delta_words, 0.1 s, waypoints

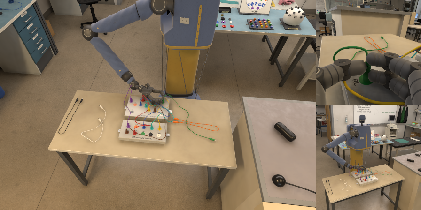R 36 1184 1047, 85 9 -51, -52 1 -86, 0, tips 0 -15 161, 15 6 162, -15 11 162. Base. Camera 1249, 0 77 64, 100 0 0

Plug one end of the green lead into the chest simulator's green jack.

R left 4 down 9 away 2 tipnear 1 close 1t500526479i500477483m500479485 B500500500
